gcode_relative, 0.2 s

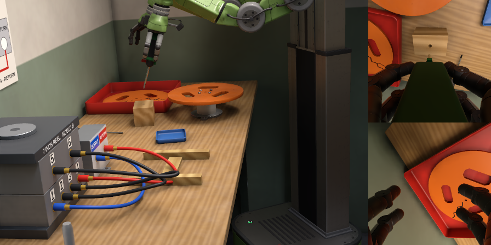R 459 -461 214, 35 -24 -91, -44 81 -38, 76, tips 18 -46 146, 18 46 146, -18 45 147, -18 -46 147. L 543 -46 251, 27 -15 -95, 36 93 -5, 35, tips 20 25 145, 18 -26 146, -18 -24 146, -18 23 145. Base. Camera 1111 1886 617, -31 -90 -30, -93 35 -7

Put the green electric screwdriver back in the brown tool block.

T1 G91 G1 X0.0 Y0.0 Z0.0 A0.0 B0.0 C0.0 S75.7
T2 G91 G1 X10.1 Y-5.1 Z-5.9 A2.1 B3.7 C0.0 S20.1
